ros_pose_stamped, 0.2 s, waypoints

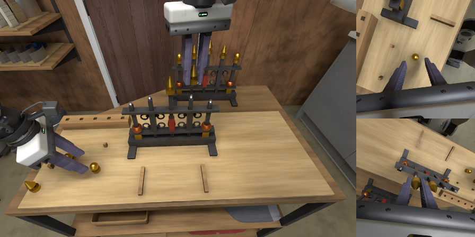R 526 -63 294, 0 0 -100, -25 97 0, 24. L 414 272 93, 14 -24 -96, -88 -48 0, 52. Base. Head -3 46. Camera 150 -4 531, 69 -4 -72, -5 -100 0
right_pose: {position: {x: 0.5264, y: -0.0635, z: 0.2936}, orientation: {x: -0.126, y: 0.992, z: 0.002, w: 0.000}}
right_gripper: {position: 0.0243}
left_pose: {position: {x: 0.4144, y: 0.2719, z: 0.0925}, orientation: {x: 0.852, y: -0.505, z: 0.120, w: 0.068}}
left_gripper: {position: 0.0520}
base: {forward: 0.0000, left: 0.0000, turn_left: 0.000}
head: {pan: -0.053, tilt: 0.801}

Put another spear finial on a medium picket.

right_pose: {position: {x: 0.5274, y: -0.0625, z: 0.2736}, orientation: {x: -0.126, y: 0.992, z: 0.001, w: 0.004}}
right_gripper: {position: 0.0000}
left_pose: {position: {x: 0.4146, y: 0.2721, z: 0.0923}, orientation: {x: 0.852, y: -0.505, z: 0.120, w: 0.068}}
base: {forward: -0.0002, left: 0.0000, turn_left: 0.000}
head: {pan: -0.050, tilt: 0.801}
